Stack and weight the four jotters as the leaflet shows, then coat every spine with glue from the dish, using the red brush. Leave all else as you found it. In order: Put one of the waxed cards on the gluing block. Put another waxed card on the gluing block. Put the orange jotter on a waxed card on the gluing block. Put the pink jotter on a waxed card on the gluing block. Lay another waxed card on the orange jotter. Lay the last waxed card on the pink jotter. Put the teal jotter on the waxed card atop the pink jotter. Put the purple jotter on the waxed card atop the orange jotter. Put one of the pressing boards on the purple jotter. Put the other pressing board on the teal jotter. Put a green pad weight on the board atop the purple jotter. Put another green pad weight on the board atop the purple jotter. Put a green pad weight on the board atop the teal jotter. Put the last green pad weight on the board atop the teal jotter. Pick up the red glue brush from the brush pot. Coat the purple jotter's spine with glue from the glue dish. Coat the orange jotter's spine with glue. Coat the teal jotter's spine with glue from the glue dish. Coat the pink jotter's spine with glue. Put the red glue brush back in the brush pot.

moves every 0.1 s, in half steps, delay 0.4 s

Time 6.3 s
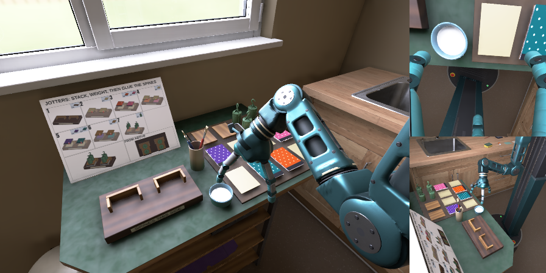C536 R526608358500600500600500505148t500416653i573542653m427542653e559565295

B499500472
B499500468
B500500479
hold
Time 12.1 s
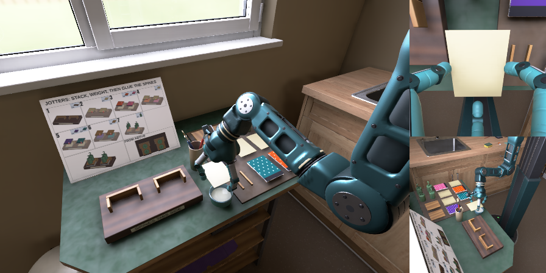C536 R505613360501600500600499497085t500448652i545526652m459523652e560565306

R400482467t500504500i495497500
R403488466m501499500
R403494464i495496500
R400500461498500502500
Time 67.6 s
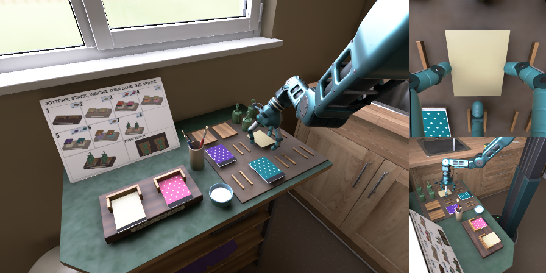C536 R557627424500600500600500498085t500447652i545526653m459524652e565556360

R432470436t500502500
R427470429t500503500
R425474423i496497500m501500500
R427476423t500504500i495496500
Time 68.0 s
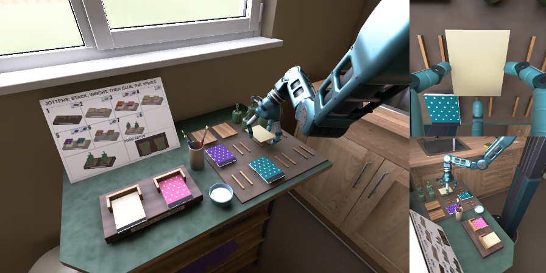C536 R553618420500600500600500498085t500447652i545526653m460523652e563560354

R429478420i495496500
R431478418i496497499
R432478418t500503500i496497499
R432478418i497497499
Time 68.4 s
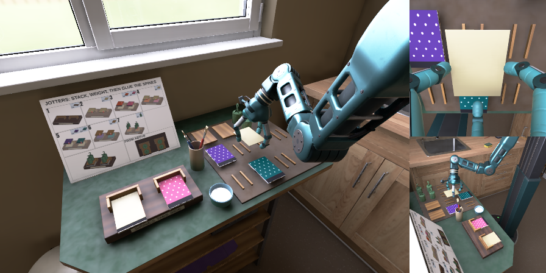C536 R538612405500600500600500498085t500447652i545526653m459524652e557567340

R429482420i497497500m499500500
R423488424i497497500
R417494431i497497500
R410500438i496497500
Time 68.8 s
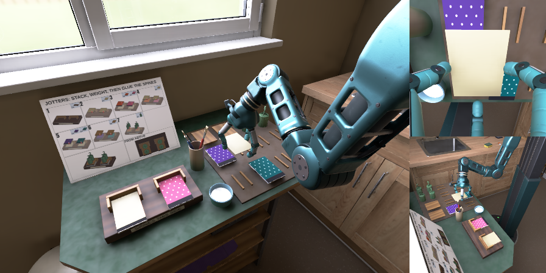C536 R524607389500600500600500498084t500447653i545526652m460523652e554571327

R405506446t500504500i496496500m501500500
R404510448i496496500
R405514452500502502500i496496500
R410518457
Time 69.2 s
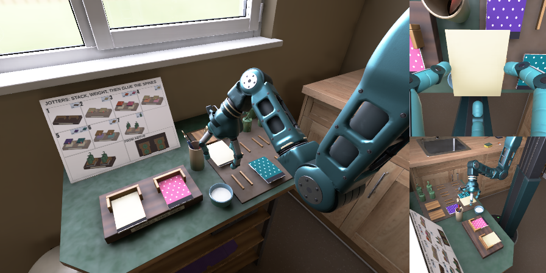C536 R508604373501600500600499498085t500447653i545526652m459524652e553572318

R423522464
R440524473t500503500i497497500m499500500
R462524483t500502500i497497500
R480520492i497497500
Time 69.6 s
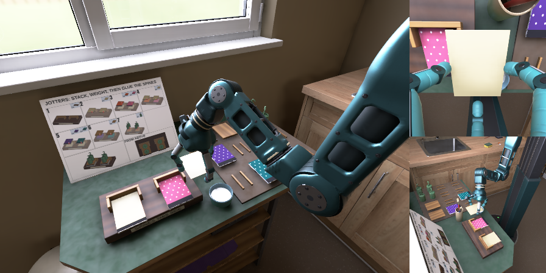C536 R489606362501600500600499498084t500447653i545526652m460523652e549572317

R494512499t500503500i496497500
R500504500i496496500m501500500
Ri496496500
Ri496496500
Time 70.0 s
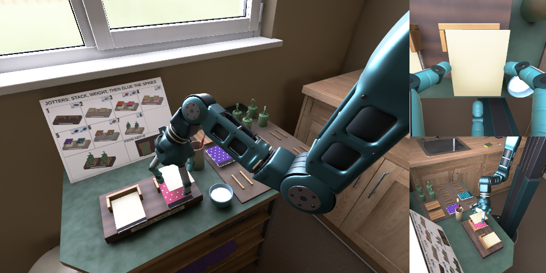C536 R476611355501600500600499497085t500447653i545526653m459523652e545571318

R500502500i496497500
R498514492498498500500
R497526486
R498538488500498500500i496496500
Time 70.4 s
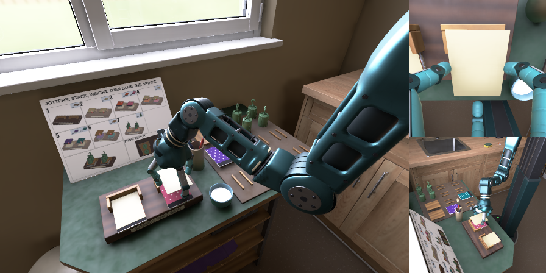C536 R475612355500600500600500497085t500447653i545526653m460523652e545571318

R497544496i496496500
R498542500i496496500
R500530502i497497500
R500516502t500501500i499499500
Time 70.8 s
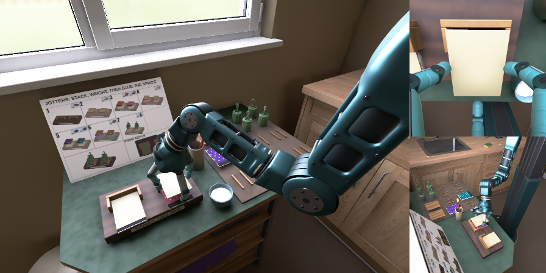C536 R474616353500600499600500498084t500447653i545526653m460523652e545571317

Rt500499500i501500500m499500500
Rt500498500i501501500m499501500
Rt500498500i502501500m498501500
Rt500497500i502501500m497502500
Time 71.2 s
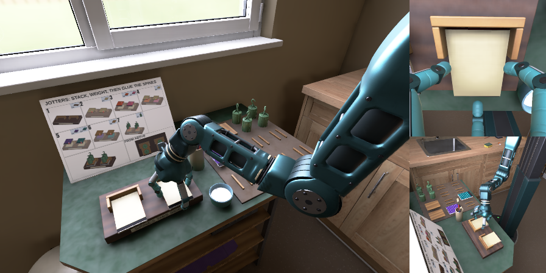C536 R474623353500600500600500499084t500447653i545526653m460523652e546572316

R500500500i502501500
Rt500499500m495503500
Rt500501500m495503500
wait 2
R502484498
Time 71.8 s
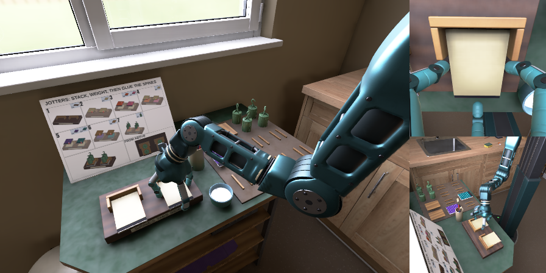C536 R474624353500600500600500498091t500443653i547527653m457525652e546572316

R504466497
R512456500
R524458505
R552466514
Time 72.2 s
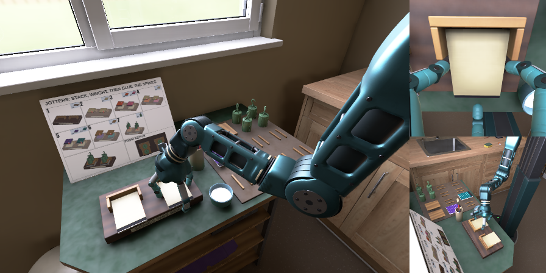C536 R474624353500600500600500498094t500444653i548528653m453527652e546572316

R578476525
R598486531
R605492536
R607496536
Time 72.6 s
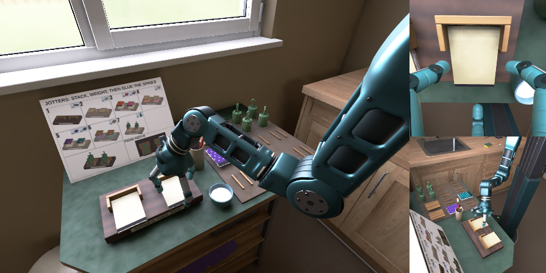C536 R477616354500600500600500498094t500444653i548528653m453527652e547572316

R605500536
R606502538
R606504538500502498500
R607506538
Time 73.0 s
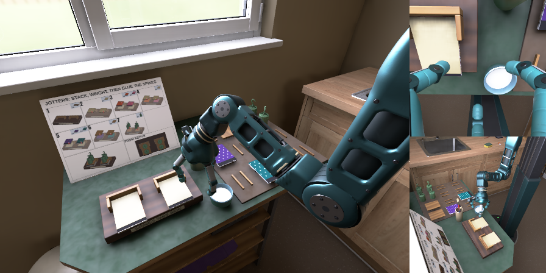C536 R495612360499600500600501498094t500444653i548528653m453527652e555573312

R607506538
R607508538
R606510538
R601516537
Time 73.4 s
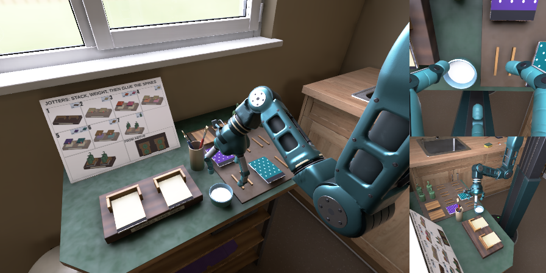C536 R517612367499600500600501498094t500444653i548528653m453527652e558573308

R593522534
R566526525
R538526515
R515516505
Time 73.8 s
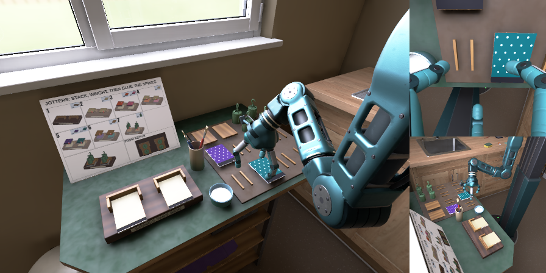C536 R539614374499600500600501498094t500444653i548528653m453527652e558573310

hold
R500500502
hold
R500502500
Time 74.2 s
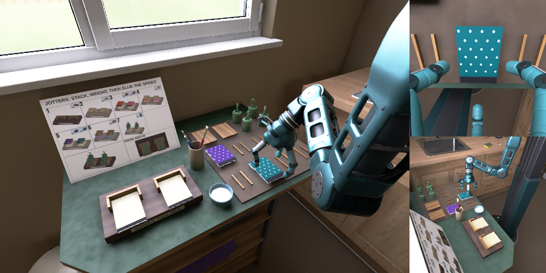C536 R553618380499600499600501498094t500444653i548528653m453527652e559572316

R498512498502502500500
R496524499
R496536499
R498542498
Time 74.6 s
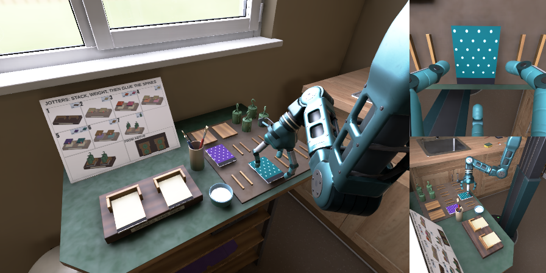C536 R554619380500600500600500498094t500444653i548528653m453527652e559572316

R498538498
R500526500500502500500
R500514500
hold
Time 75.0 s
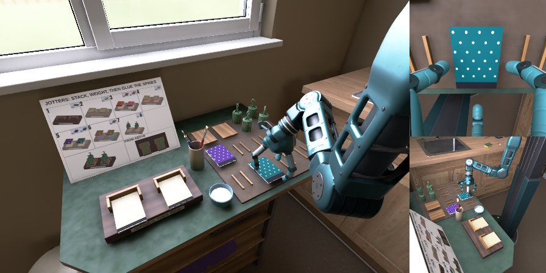C536 R553623380500600500600500497094t500444653i548528653m453527652e559572315

hold
Rt500502500i498499500m503499500
Rt500505500i496498500m504498500
hold
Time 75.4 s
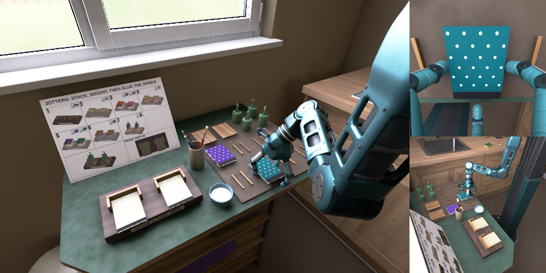C536 R553629380500600500600500496094t500444653i548528653m453527652e559573314

Rt500500499i500500499m501500500
Rt500502500i495497500m504498500
Rt500506499i491495499m508495499
hold
Rt500509499i491495499m508496499
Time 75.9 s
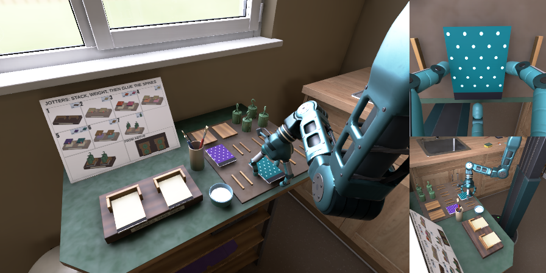C536 R553630380500600500600500496089t500447653i546527653m455526652e559573314

Ri491495499
Rt500506500i493496499m501500500
Rt500505500i494497500m497501501
R500496500t500504500i496498500m495503501
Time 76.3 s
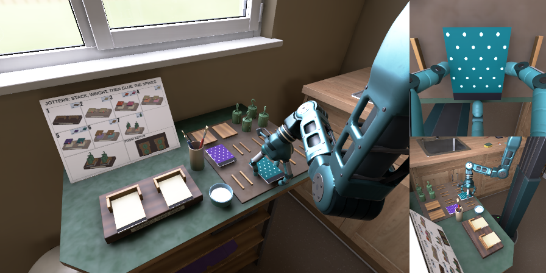C536 R553630380500600500600500496082t500447652i545526653m462522652e559573314

R500482500t500503500i497498500
R498464500m497502500
R493452497
R482450493t500505500i494496500m501499500
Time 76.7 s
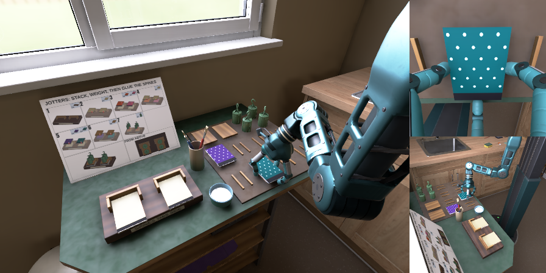C536 R553630380500600500600500496080t500448652i545526652m465520652e559573314

R454454485t500507499i491495499m504498499
R424458477t500508499i490494499m506497499
R404466470i491495499m504498500
R395472466t500505500i493496499m500500501
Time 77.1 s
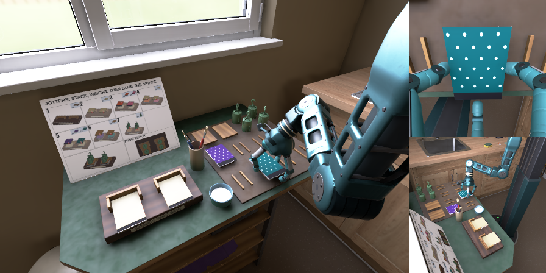C536 R552623380500600500600500496084t500447653i545526653m460523652e559573314

R393476464t500504500i494497500m497502501
R391478465t500503500i495497499m496502500
R391480465500498502500t500503500i496498500m496502500
R391480465
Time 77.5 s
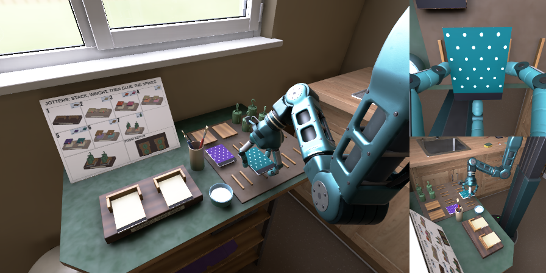C536 R539615375501600500600499496080t500448652i545526653m465520651e558573310

R391482465t500503500i497498500m498501500
R389482467t500505500i493496500m502499500
R391486467t500507499i491495499m505497499
R395490466t500508499i489494499m506497499
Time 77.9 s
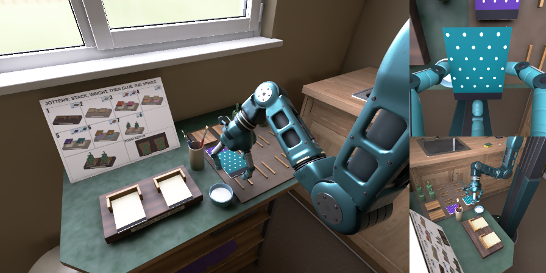C536 R517610368501600501600499496083t500448653i545526653m461522652e557573309

R404504468498498502500i491495499m503498500
R415520472t500505500i493496499m499501500
R443530481t500504500i494497500m497502501
R472532491t500503500i495497499m496502500
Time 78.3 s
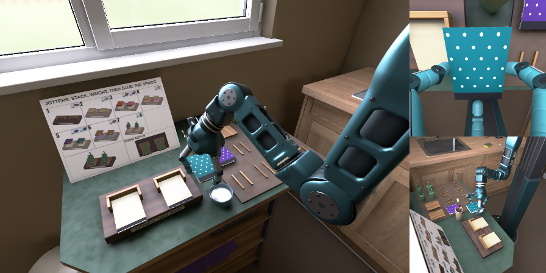C536 R494606361501600501600499497082t500448653i545526653m462522652e553572314

R491520498t500503500i496498500
Rm497502500
Rt500503500
Rt500505499i493496499m501499500
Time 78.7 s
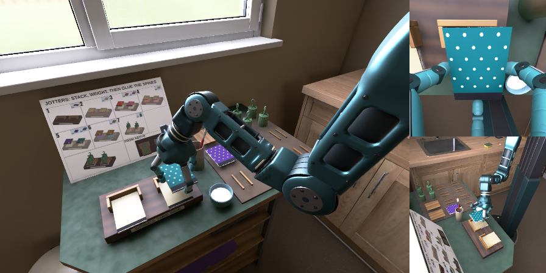C536 R477609355501600500600499498081t500448653i545526653m464521652e545571317

R500502500t500508499i489494498m506497499
R497512495
R494526489500502500500i491495499m503498500
R494538491t500506500i493496500m499501501
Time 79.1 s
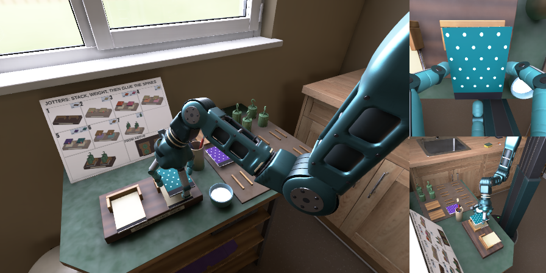C536 R476612354500600500600500498084t500448653i546526653m460523652e546571317

R497542496t500504500i495497500m497502501
R498536500i496498500m496502501
R498528500t500503500i497498500m498501500
Rt500501500i499499500m501500500
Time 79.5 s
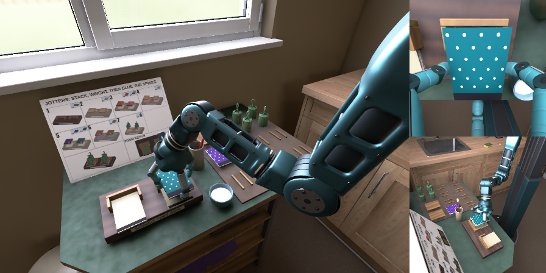C536 R475614353500600500600500497079t500448652i545526652m465520651e546572317

R500504500t500499500i500500499
Rt500499500i501500500m501500500
Rt500498500i501501500m499501500
Rt500498500i502501500m498501500
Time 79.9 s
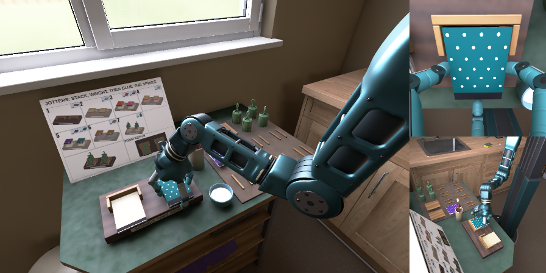C536 R474622353500600500600500497083t500448653i545526653m462522652e547572316

Rt500496500i503502500m496502500
Rm496502500
Rt500499500i501500500m492505500
Rt500502500i499499500m492504500
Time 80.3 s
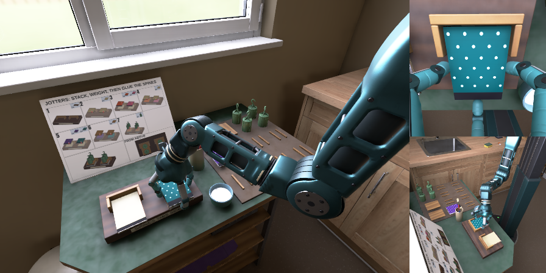C536 R474623353500600500600500497084t500446653i547527652m463522652e547572316

hold
hold
hold
hold
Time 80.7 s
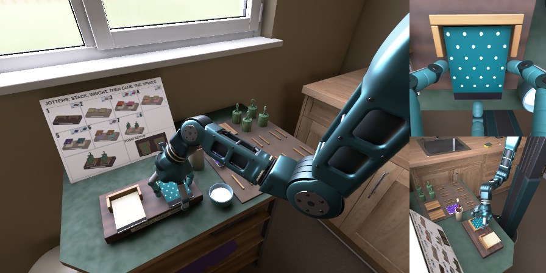C536 R474623353500600500600500497092t500443653i549528652m458524652e547572316

R502484500
R504466497
R510450498
R521446502498500498500
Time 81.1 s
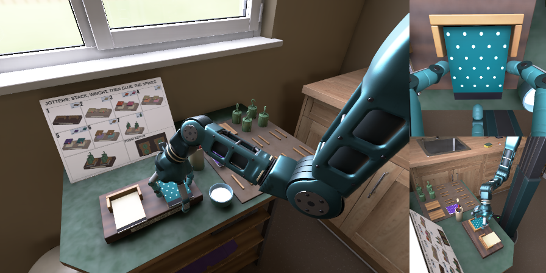C536 R474623353500600500600500497094t500445653i548528652m452527652e547572316

R546448513495500497500
R571458527495500497500
R588472542495500497500
R592486553495500495500
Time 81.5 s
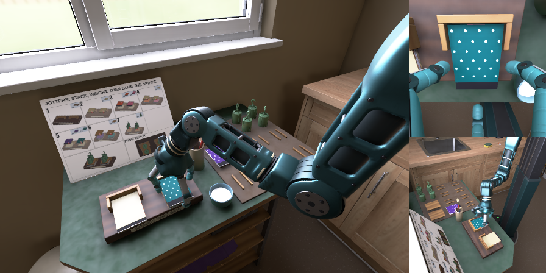C536 R476615353500600500600500497094t500445653i548528652m452527652e547572316

R590496562
R587502568497500496500
R582508573495500497500
R579512578
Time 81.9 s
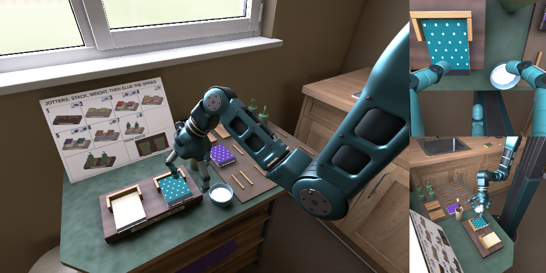C536 R491607359501600497600499497094t500445653i548528652m452528652e550572316

R575514581497500496500
R570514586497500496500
R560516588497500496500
R550518586497500496500
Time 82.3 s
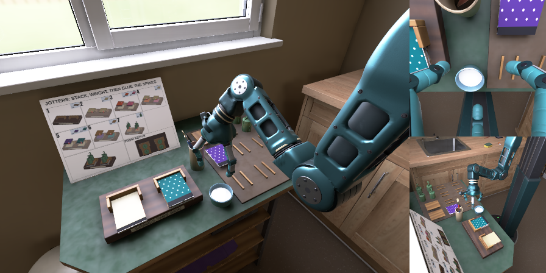C536 R508608373503600494600497497094t500445653i548528652m452528652e552572319

R527514574497500495500
R502510559495500495500
R471512536495500497500
R453518520495500497500
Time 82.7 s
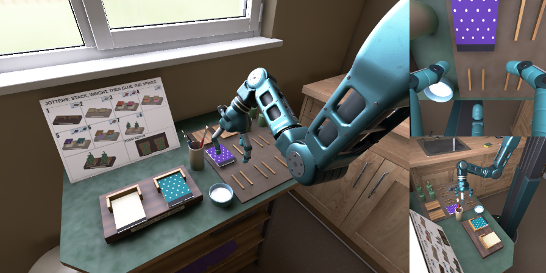C536 R522611390504600491600496497094t500445653i548528652m452528652e552570331

R458524506
R474524501500500498500
R489516498
hold
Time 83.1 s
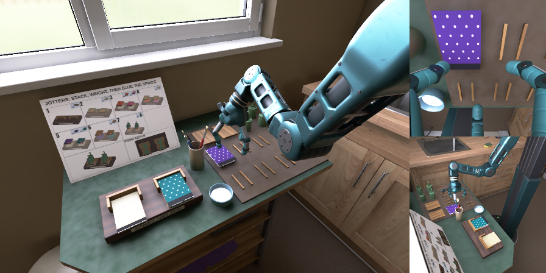C536 R521614401507599487600493497094t500445653i548528652m452528652e550565344

hold
hold
R493510497
R487522495
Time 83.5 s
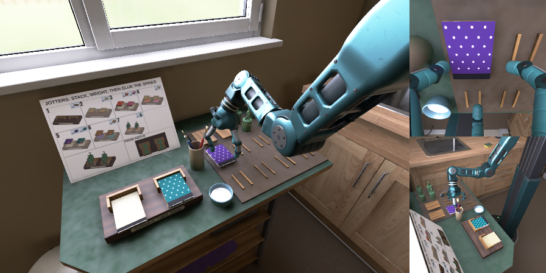C536 R516618401508599486600491497094t500445653i548528652m452528652e547564346

R484534493498498502500
R489540496
R493538497
R498528498
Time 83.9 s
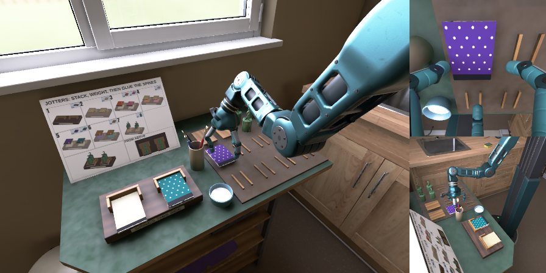C536 R515619401508599486600492497094t500445653i548528652m452528652e547564345

R498514500
R500504500
hold
Rt500503500i497499500m503498500
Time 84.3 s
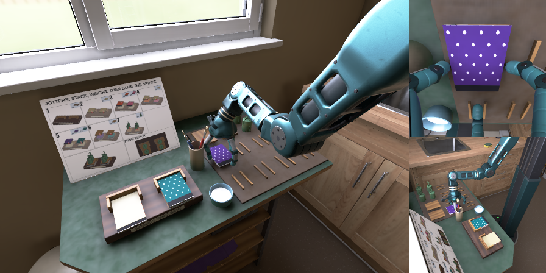C536 R513627400507599486600492498094t500445653i548528652m452528652e546564345

Rt500505500i496497500m504498500
Rt500501500i499500500m501500500
Rt500503500i495497500m504497500
Rt500507499i491495499m508495499
hold
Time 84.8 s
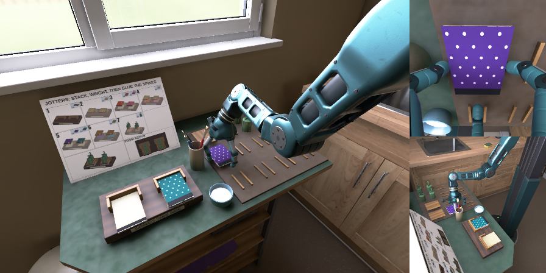C536 R513628400507599486600493498093t500445653i548528652m453527652e546564345

Rt500509499i490494499m508496499
hold
Rt500506500i492496500m500500501
Rt500505500i494497500m497502501
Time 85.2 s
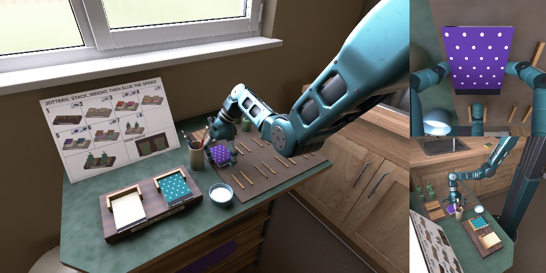C536 R513628400507599486600493498086t500447653i545526652m458524652e546564345

Rt500504500i495497500m496502501
R500498500t500503500i496498500m496502500
R500484500m497502500
R502468500t500502500i497498500m497502500
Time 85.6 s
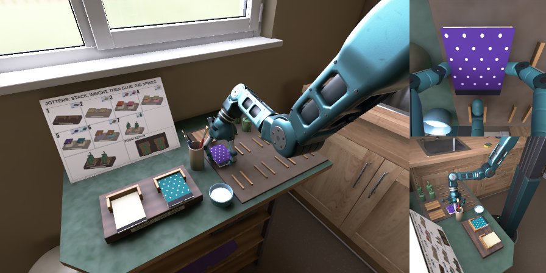C536 R513628400507599486600493498080t500448652i545526652m464521652e546564345

R514454489t500505500i494496500m501499500
R530450476t500508499i490494499m505497499
R542450453i489494499m506496499
R544452436
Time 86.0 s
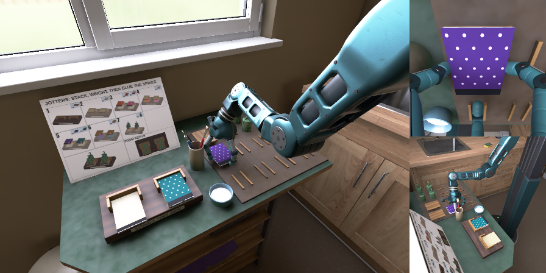C536 R513626400507599486600493498084t500448653i546526653m460523652e546564345

R527458423500500498500t500506499i492496499m500500501
R500464420t500504500i494496500m497502501
R464470422t500503500i495497500m496502501
R440472422i496498499m496502500
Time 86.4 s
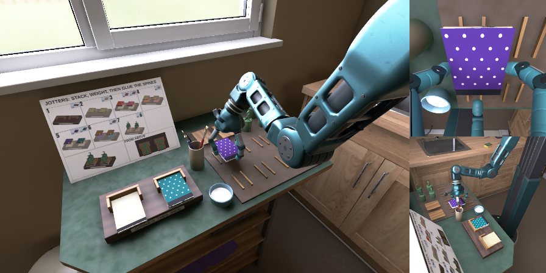C536 R519616394507599486600493498080t500449652i545526653m464521651e549567340

R422474428t500503500m497502500
R415474433
R410478438t500505500i494497500m501500500
R409482443t500507500i492495500m503498500
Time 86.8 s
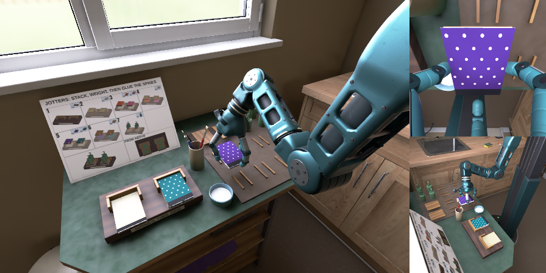C536 R517609377507599487600492498083t500448653i546526653m462522652e552571327

R405484446i490495499m505497499
R404486448t500506499i491495499m503498499
R402488450t500505500i493496500m500500499
R402492450t500504500i495497500m497502501
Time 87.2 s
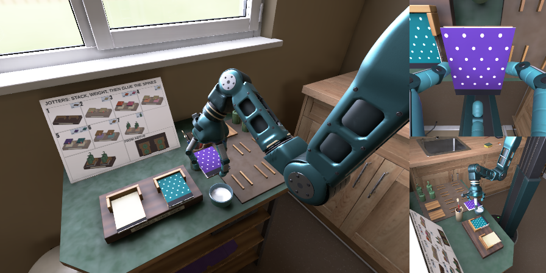C536 R500604364508599487600491498084t500448653i546526652m460523652e549571322

R401498453t500503500m496502501
R399502455i496498500
R400508457m498501500
R400516459t500505499i494497499m501500499
